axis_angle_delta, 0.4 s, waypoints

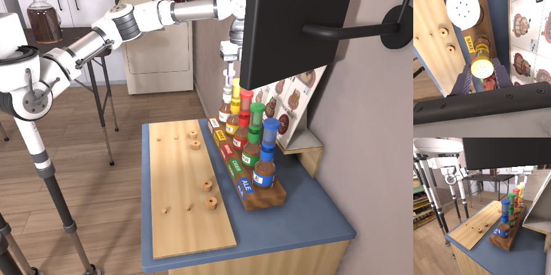R 801 206 251, 0 -1 -100, 98 18 0, 40. Base. Camera 674 -652 606, 3 83 -56, 100 -3 1

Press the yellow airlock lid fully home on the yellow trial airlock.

position: 0.1 0.1 0.1; rotation: -0.34 -0.92 -0.18 0.1; gripper: 3.6
base: 0.0 0.0 0.0
